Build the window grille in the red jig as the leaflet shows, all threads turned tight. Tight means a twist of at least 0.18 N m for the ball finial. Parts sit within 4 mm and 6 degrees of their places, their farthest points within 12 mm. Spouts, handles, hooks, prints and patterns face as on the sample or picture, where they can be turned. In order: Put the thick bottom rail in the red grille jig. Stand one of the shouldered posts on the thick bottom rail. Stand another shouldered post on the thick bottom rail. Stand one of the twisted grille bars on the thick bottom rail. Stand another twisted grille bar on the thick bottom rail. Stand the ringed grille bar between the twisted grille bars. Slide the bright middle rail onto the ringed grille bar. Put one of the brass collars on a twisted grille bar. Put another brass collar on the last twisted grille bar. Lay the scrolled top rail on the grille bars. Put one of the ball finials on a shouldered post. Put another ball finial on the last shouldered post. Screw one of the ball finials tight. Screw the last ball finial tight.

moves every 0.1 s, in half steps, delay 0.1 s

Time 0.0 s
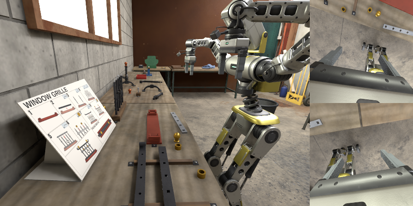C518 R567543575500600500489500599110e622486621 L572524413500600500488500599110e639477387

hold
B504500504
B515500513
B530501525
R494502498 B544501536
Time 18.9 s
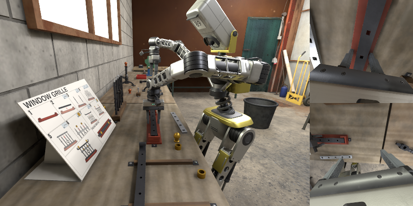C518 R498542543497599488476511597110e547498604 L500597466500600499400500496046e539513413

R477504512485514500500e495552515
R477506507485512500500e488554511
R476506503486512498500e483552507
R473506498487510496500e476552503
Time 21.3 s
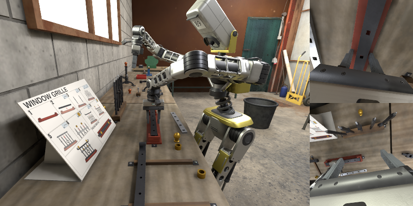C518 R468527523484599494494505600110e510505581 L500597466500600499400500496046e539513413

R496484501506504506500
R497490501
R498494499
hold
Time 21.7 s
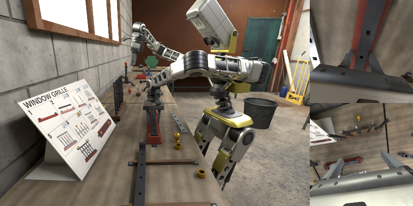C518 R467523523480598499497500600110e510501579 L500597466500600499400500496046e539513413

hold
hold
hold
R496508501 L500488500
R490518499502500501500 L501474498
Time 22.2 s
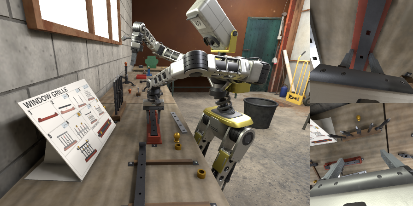C518 R467523523480598499496501600110e510501579 L500596466500600499400500496046e539512413

R479536500 L506458489
R469552498500500500460 L514446477
R460566500500502500460 L527436460
R456572499500502500460 L536430446
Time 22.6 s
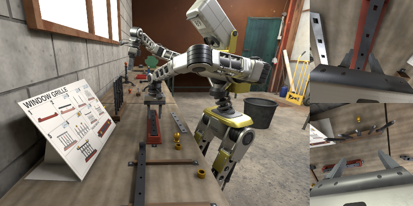C518 R460533522480598500497500600070e508505579 L503585461500600499400500496046e543505407

R459568497499500502468 L543432438
R465558499e495510496 L546434435
R475540500e497506497 L547434433e559456439
R485524500 L545436432e565460441
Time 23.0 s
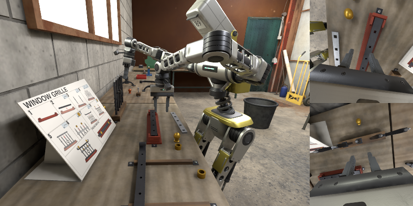C518 R453545522480598500497500600038e507508578 L511573449499600500400499496046e551498396

R494512500 L547438431e569468442
L547438431
L547438431
L548438429
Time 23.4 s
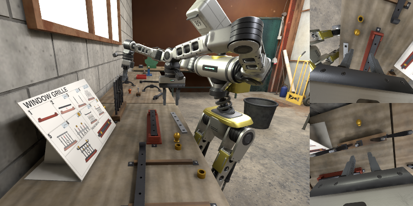C518 R452547522480598499497500600038e507509578 L523557433499600500400499496046e570490380

L548440429
L545440431
L545438431e579496471
L547438431e578498475
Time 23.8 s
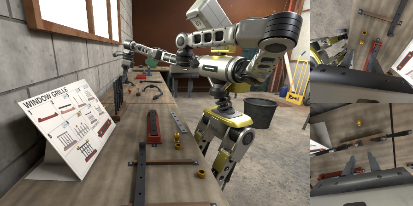C518 R452547522480598499497500600038e507509578 L533544418500600500400500496046e588489371

L547438431e574506478
L545438431
L542442436
L537448445
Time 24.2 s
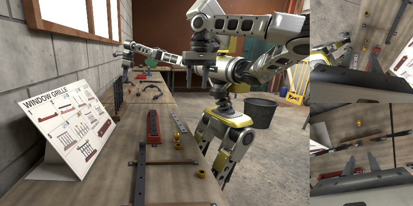C518 R452547522480598499497500600038e507509578 L542533405500600500400500496046e600491368

L526462460
L516476476
L507488490
hold
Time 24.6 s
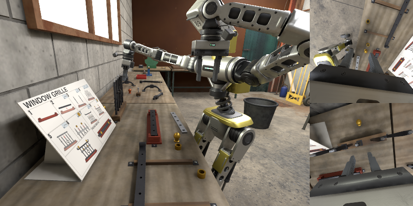C518 R452547522480598499497500600038e507509578 L547525398500600500400500496046e607493366

hold
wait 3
L498502499
hold
hold
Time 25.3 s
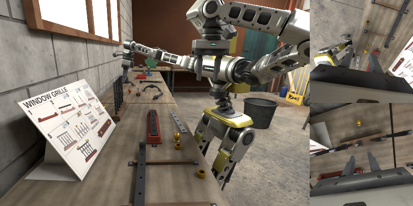C518 R452547522480598499497500600038e507509578 L547525398500600500400500496046e607493366

hold
R494506498
R486514498
R473526498
R465536499
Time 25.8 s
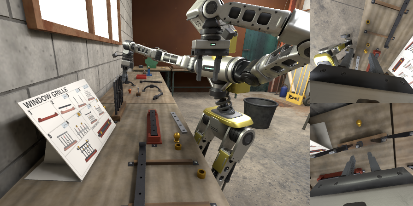C518 R450549522480598499497500600038e506510577 L547525398500600500400500496046e607493366

R465538499501498498500
R467534498
R473524498
R484516499
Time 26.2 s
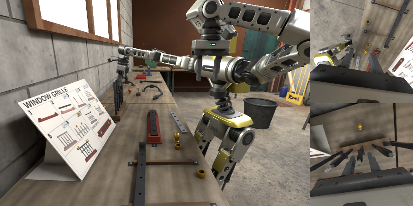C518 R443557522481598500496500600038e503512573 L547525398500600500400500496046e607493366

R491508501
hold
hold
R501500498500500500463
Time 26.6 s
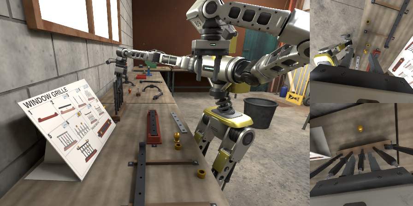C518 R441558522481598500496500600038e503513572 L547525398500600500400500496046e607493366

hold
hold
hold
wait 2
R500488500
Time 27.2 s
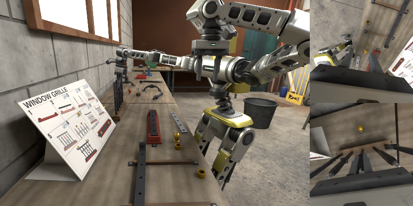C518 R441558521480598500496500600012e503513572 L547525398500600500400500496046e607493366

R502474501
R500456500
R503446499
R515450492
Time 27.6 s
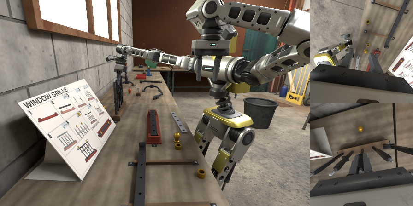C518 R441552522481598499496500600012e503511572 L546525398500600500400500496046e607493366

R532462485
R556474476
R578484466
R593494460e512490516
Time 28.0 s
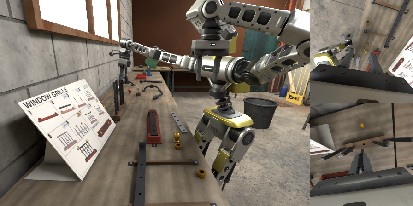C518 R450545518480598500496500600012e504508573 L546525398500600500400500496046e607493366

R598500458
R598504456
R598506458
R598506458
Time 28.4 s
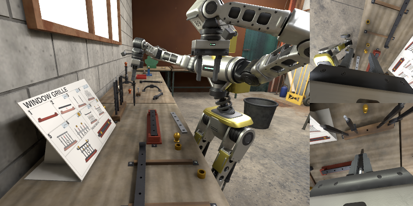C518 R470546509480598500496499600012e505507575 L547525398500600500400500496046e607493366

R596506457
R591504458
R581502463e492480474
R559500473
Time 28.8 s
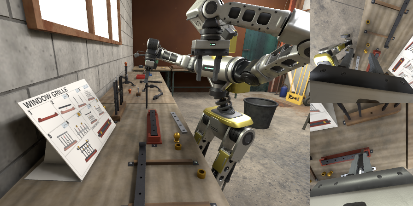C518 R490547500480598500496500600012e504505572 L547525398500600500400500496046e607493366

R537500484
R517498493
R505498497
hold
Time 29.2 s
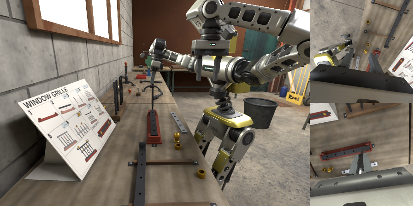C518 R497547497480598500496500600012e503503569 L546525398500600500400500496046e607493366

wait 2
R500508500500496500500
R501516498500494500500
R502522501500494500500
R502524501
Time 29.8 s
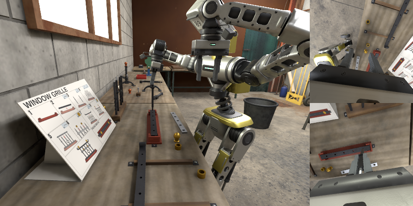C518 R497549497481598499493500600012e503504569 L547525398500600500400500496046e607493366

R500522500
R500518500
hold
R500506500
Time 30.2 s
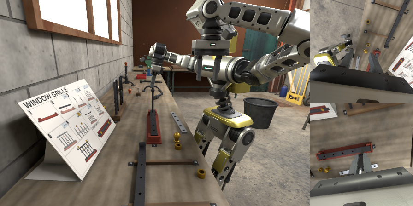C518 R497553497480598499492500600012e503506569 L547525398500600500400500496046e607493366

hold
hold
R500514500
R500522500
R500526500
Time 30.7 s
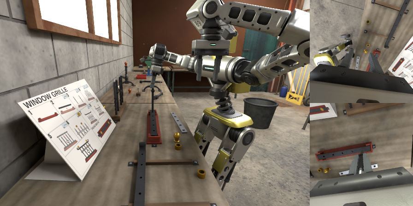C518 R497555497480598499492499600012e502507569 L547525398500600500400500496046e607493366

R500524500
R500518500
hold
hold
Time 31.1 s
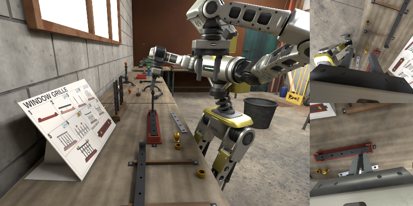C518 R497557497480598499492500600012e502507569 L547525398500600500400500496046e607493366

R500506500
R500502500501500498526
hold
R500500500
hold
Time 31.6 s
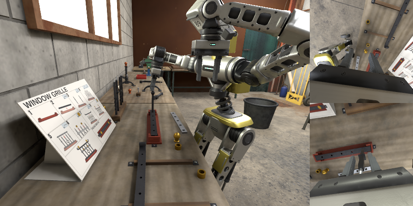C518 R497557497481598499492499600038e502508569 L547525398500600500400500496046e607493366

hold
hold
R497490501
R496478501
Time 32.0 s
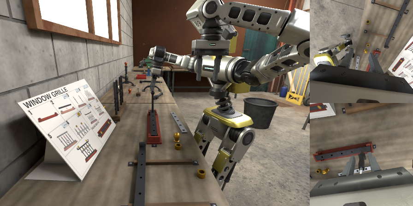C518 R497557497481598499492499600038e502508569 L547525398500600500400500496046e607493366

R485472500
R469470498
R444468503e504486501
R424468507499502502500
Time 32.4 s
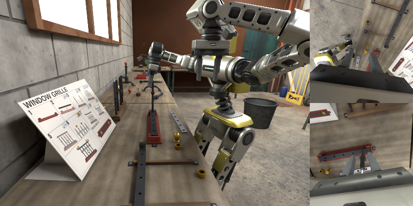C518 R490550497481598499492499600038e503505569 L547525398500600500400500496046e607493366

R412476514
R406486518500502500500
R404498526500504500500
R407506529
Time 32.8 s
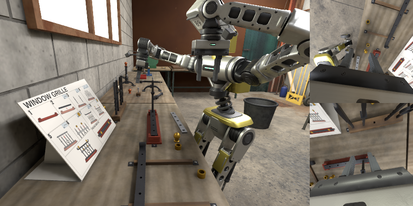C518 R473546500481598499494500600038e503505569 L547525398500600500400500496046e607492366

R413506529
R426504522499502502500
R447502514
R468500509
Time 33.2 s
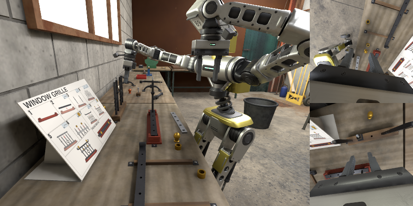C518 R456547506481598499496500600038e502507568 L547525398500600500400500496046e607492366

R484498503
hold
hold
hold
hold
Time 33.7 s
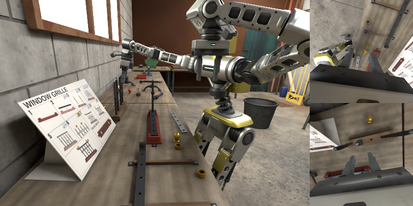C518 R453547506480598499496500600038e501507567 L547525398500600500400500496046e607492366

R494506500
R485514500
R473526500
R463536498
R461538498
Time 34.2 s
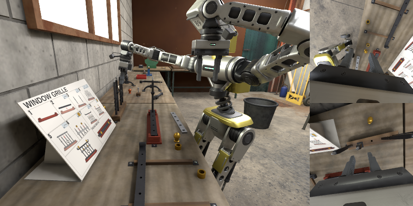C518 R450550506480598499496500600038e500509566 L547525398500600500400500496046e607492366

R465534497
R473526500
R484518499
R492508499
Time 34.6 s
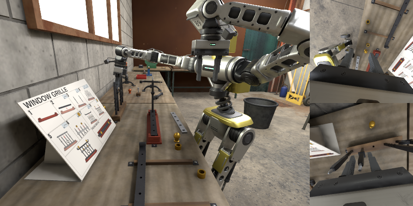C518 R443557506481598499496500600038e498512562 L547525398500600500400500496046e607492366

hold
hold
R500500500500502500462
hold
